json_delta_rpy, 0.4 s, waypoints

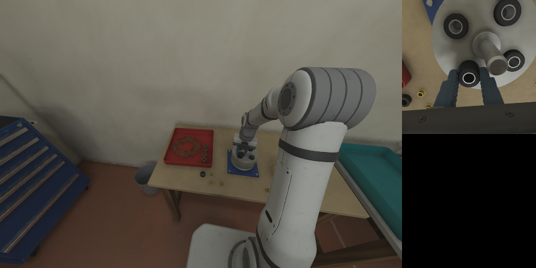R 516 31 127, 1 0 -100, -14 -99 0, 28. Base. Head 10 42. Camera 4 165 703, 73 13 -67, 18 -98 0

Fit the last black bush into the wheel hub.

{"arm": {"position": {"x": -0.9, "y": -0.2, "z": -17.7}, "rotation": {"roll": 0.0, "pitch": 0.3, "yaw": 0.0}, "grip": 0.00}, "base": {"forward": -0.1, "left": 0.0, "turn_left": 0.0}, "head": {"pan": -0.1, "tilt": -0.1}}
